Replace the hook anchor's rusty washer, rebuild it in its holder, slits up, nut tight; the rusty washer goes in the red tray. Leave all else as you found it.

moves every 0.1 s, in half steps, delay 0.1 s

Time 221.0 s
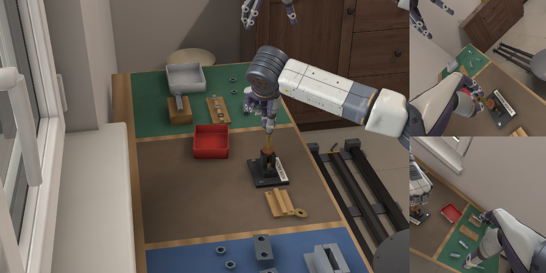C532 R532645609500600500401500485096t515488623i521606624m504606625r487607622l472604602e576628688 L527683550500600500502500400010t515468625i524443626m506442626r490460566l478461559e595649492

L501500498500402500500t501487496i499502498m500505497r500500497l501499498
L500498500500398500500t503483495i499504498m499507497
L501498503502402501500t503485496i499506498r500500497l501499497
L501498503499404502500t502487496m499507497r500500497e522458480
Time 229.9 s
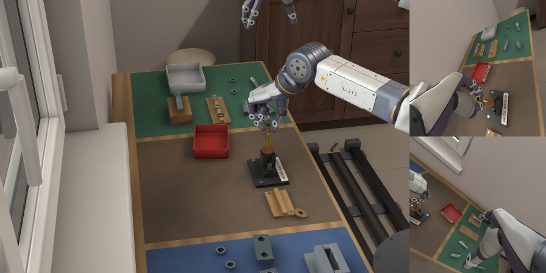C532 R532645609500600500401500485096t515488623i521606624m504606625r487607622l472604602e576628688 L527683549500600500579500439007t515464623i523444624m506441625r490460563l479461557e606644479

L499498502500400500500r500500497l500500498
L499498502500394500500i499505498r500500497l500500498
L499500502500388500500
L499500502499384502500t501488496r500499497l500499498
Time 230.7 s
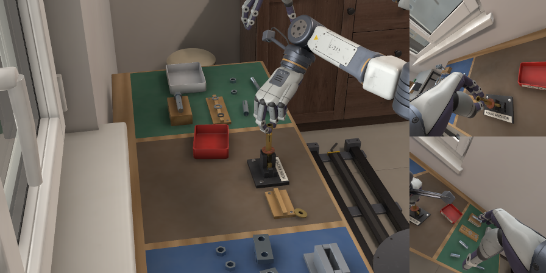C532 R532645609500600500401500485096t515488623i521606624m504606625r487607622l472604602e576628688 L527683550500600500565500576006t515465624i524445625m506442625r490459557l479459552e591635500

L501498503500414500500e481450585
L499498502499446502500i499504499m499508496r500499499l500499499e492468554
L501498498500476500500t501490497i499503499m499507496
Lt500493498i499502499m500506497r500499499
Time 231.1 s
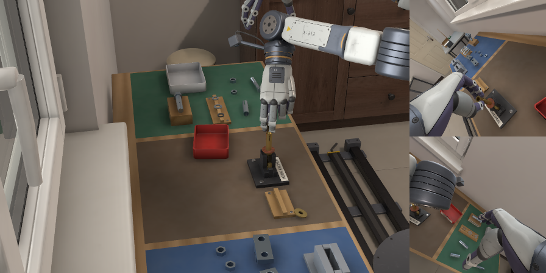C532 R532645610500600500401500485096t515488623i521606624m504606625r487607622l472604602e576628688 L527683550500600500510500600006t515465624i524445625m506442625r490458557l478458551e587625517

Lr500499499
L500500500500500500500
hold
L500498500500506500500t500496499i500501500m500503499
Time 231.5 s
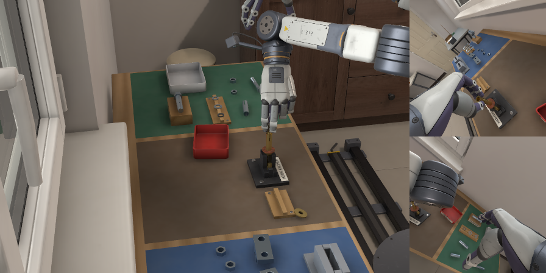C532 R532645609500600500401500485096t515488623i521606624m504606625r487607622l472604602e576628688 L527683550500600500506500600007t515465624i523444625m506442625r490457556l478458551e587625518

L500498500500520500500t500499500i500500501m499500500
L500498500500548500500t500502500i500498500m500498500
L500500500500582500500t500503500i500497500m500497500e527480438
L501500498500606500500i500497499
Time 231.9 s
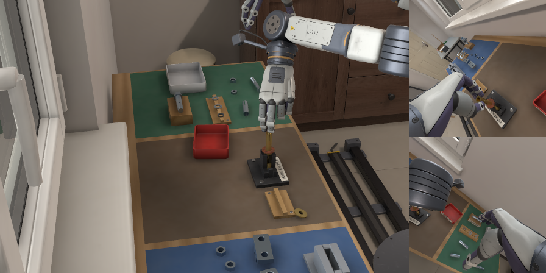C532 R532645609500600500401500485096t515488623i521606624m504606625r487607622l472604602e576628688 L527683550500600500529500596011t515467624i523443625m506440625r490457556l478458551e588624515

L504500497500616500500
L503500499500618500500i500497500m500499500r500501502l500501501e553504401
L500500500501618498500r500501504l501503503
L500500500501614498500e552522416
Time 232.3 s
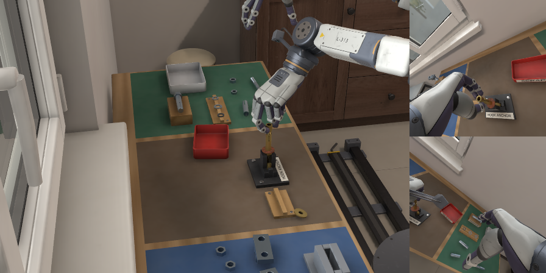C532 R532645609500600500401500485096t515488623i521606624m504606625r487607622l472604602e576628688 L527683550500600499589500545015t515469624i524439625m506438625r490458557l478458551e597622497

L501500498502610501500r500503504l501502504
L501502498502602501500i500499500r500501505l500500505
L499502497503594499500l500500504
L496500498503590499500m500499500r500499503
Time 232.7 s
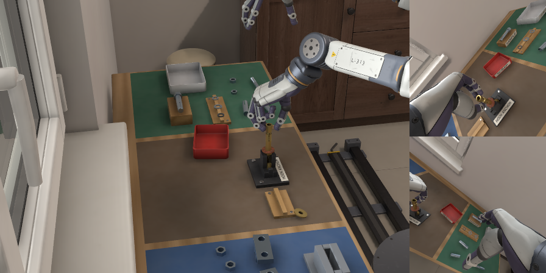C532 R532645609500600500401500485096t515488623i521606624m504606625r487607622l472604602e576628688 L528683550500600499596500472016t515469624i524438625m506438625r490460563l478461557e606628482

L496500498503588499500r500500502l500500502
L498500499502588501500r500500502e487566500
L499500502500588500500l501500501e470584518
L498502499500596500500e457578541
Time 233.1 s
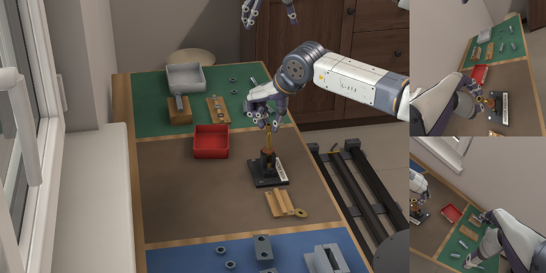C532 R532645609500600500401500485096t515488623i521606624m504606625r487607622l472604602e576628688 L527683550500600500562500421017t515469624i524437625m506437625r490459565l478461559e606638480

L498504499500606500500t500497500i500502500m500504500
L500502500500590500500t500495500i500504500m500505500
L501498503500560500500m500505500
L500500500500518500500t500496500i500504500m500505500
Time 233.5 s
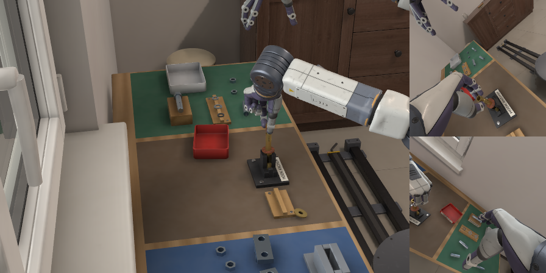C532 R532645609500600500401500485096t515488623i521606624m504606625r487607622l472604602e576628688 L527683550500600500503500400011t515466624i524440625m506441626r490459566l479461559e596649490

L500500500500486500500t500501500i500505500m500500499
L499500497497446501500t500498499i500501500m500502499
L501500498497412501500t501491497i499501499m500504498r500500499l500500499e548486437
L501500498500396500500t502486496i499503498m500506498r500500497l500500497
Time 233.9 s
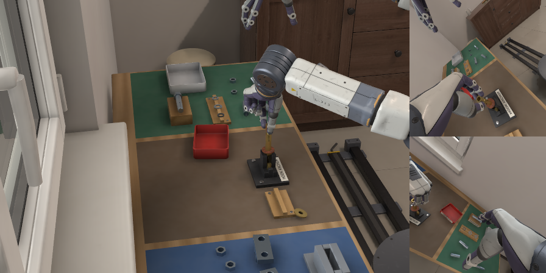C532 R532645609500600500401500485096t515488623i521606624m504606625r487607622l472604602e576628688 L527683550500600499522499402010t515467624i524442626m506442625r490459566l479461559e597649489

L502500501502400501500t502485495i499506498m499507497e541464456
L501498503501406503500i499507498r500500497l501500497
L501498503501406503500t502487496r500500497l501499498
L501498503502406501500m500507497l501499498e498480504
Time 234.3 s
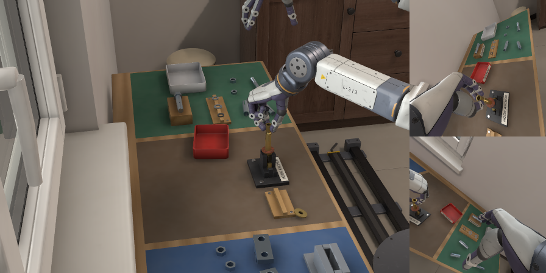C532 R532645609500600500401500485096t515488623i521606624m504606625r487607622l472604602e576629688 L527683549500600499579500439006t515463624i524441625m506443625r490459562l479461556e605643479

L501500503500402500500r500500497l500500498
L499500502500396500500
L497498501500390500500i498507497r500499497l500500498e459470553
L499498502500384500500
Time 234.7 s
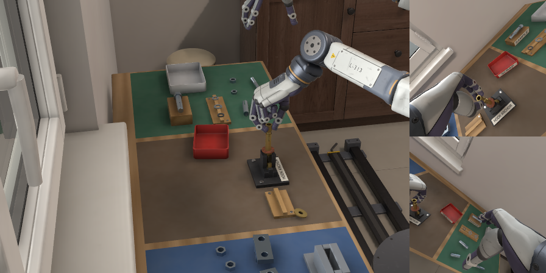C532 R532645609500600500401500485096t515488623i521606624m504606625r487607622l472604602e576628688 L527683550500600500600500504006t515464624i524442625m506443625r490460559l479460554e603639482

L499498502498380499500
L499500502498380499500r499499498l500499499e441488598
L499500502498382499500e452464603
L499500502498382499500e463440611
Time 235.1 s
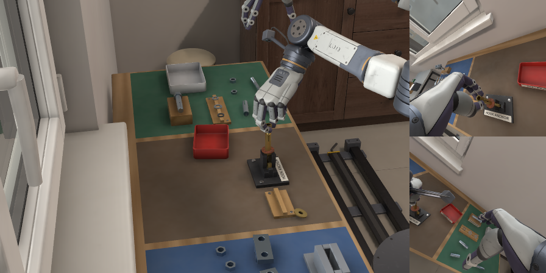C532 R532645609500600500401500485096t515488623i521606624m504606625r487607622l472604602e576628688 L527683550500600501566500576006t515464624i523442625m506443625r490458557l479459552e593635498

L500498500498398499500m500506498r500499499l500499499e475440602
L500498500498430499500e488460572
L500498500t501493498i499503499m500503499
L501498498501504498500t499500500i500501500m500500499r500501500l500501501e504486502
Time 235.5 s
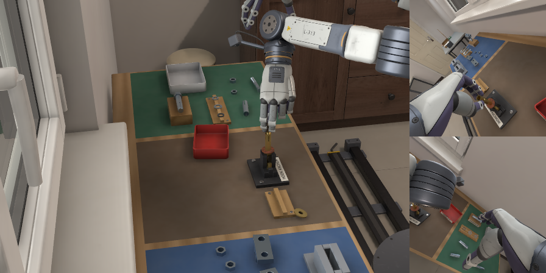C532 R532645610500600500401500485096t515488623i521606624m504606625r487607622l472604602e576628688 L527683550500600499510501599007t515464624i523442625m506443625r490457556l478458551e587625516

L501498498501542498500t500502500i500498500m500498500e513484471
L501498498500582500500t500504500i500496500m500496500
L502500501500608500500e540482413
L503500499502616501500i500499500
